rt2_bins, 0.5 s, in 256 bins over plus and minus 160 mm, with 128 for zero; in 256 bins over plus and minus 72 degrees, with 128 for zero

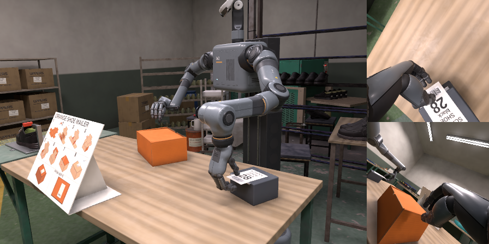R 437 -195 935, 41 62 -67, 40 54 74, 14, tips 17 31 124, 25 62 125, 6 63 125, -14 62 121. L 475 552 862, -68 -6 -73, -73 -4 68, 28, tips 17 -24 123, 26 -69 125, 6 -69 124, -15 -69 121. Base. Camera 983 1286 1239, -41 -89 -21, -90 43 -4

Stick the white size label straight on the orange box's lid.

0 128 128 128 128 128 128 218 128 128 128 128 128 128 128 128 128 128 128 128 123 128 127 128 131 128 180 128 128 128 128 128 128 128 128 128 128 128 128 128 128 128
